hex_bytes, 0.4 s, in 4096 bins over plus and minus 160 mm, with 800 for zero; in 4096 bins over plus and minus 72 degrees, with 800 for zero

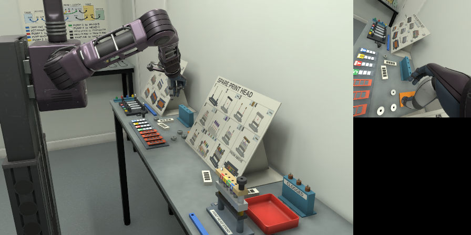R -21 372 1354, -3 100 2, 32 -1 95, 37, tips 13 15 104, 20 64 105, 5 64 105, -8 34 55, -18 32 50. Base. Camera 559, -1 33 95, 100 3 0

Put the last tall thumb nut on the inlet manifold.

8067FC7FE8008008008A0800800800800800800800800800800800800800800800553BF894D
